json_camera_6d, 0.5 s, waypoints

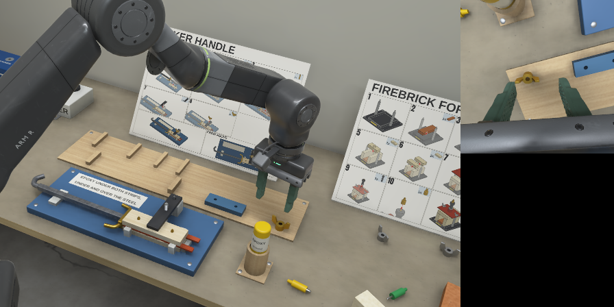R 92 94 1044, -11 80 59, -84 -39 38, 56. Base. Camera 772, 10 -80 -59
{"arm": {"position": [0.092, 0.094, 1.044], "rotation": [-0.531, 0.451, -0.717, -0.841, -0.387, 0.379], "gripper": 0.056}, "base": [0.000, 0.000, 0.000]}

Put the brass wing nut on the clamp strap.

{"arm": {"position": [0.113, 0.122, 1.067], "rotation": [-0.546, 0.449, -0.707, -0.832, -0.392, 0.393], "gripper": 0.056}, "base": [0.000, 0.000, 0.000]}
